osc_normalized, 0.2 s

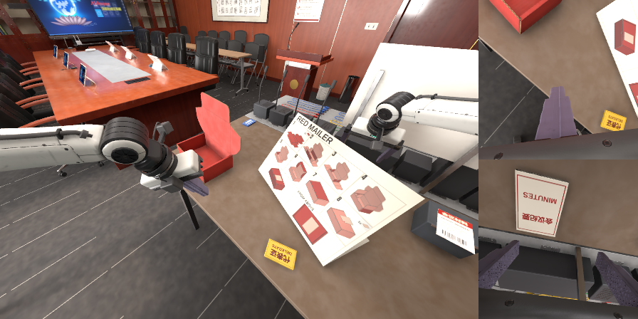R 615 -525 138, 35 -31 -88, 69 72 2, 128. L 449 79 157, 26 -33 -91, 1 -94 34, 0. Base. Head -4 42. Camera 153 -6 547, 74 -5 -67, -7 -100 0

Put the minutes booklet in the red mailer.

[-0.121, -0.137, -0.181, 0.029, 0.054, -0.068, -1.00, 0.000, 0.000, 0.000, 0.000, 0.000, 0.000, 1.00, 0.000, 0.000, 0.000, 0.000, 0.000]
